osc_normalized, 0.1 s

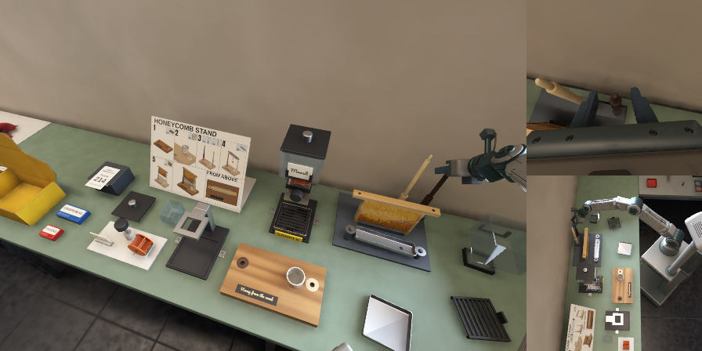R 750 397 1051, 36 53 -77, 84 -53 2, 46. Base. Head 60 47. Camera -36 219 1617, 35 59 -73, 86 -51 0

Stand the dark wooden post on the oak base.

[0.001, 0.002, 0.001, 0.000, 0.000, 0.000, 0.89, 0.000, 0.000, 0.000, 0.000, 0.000]
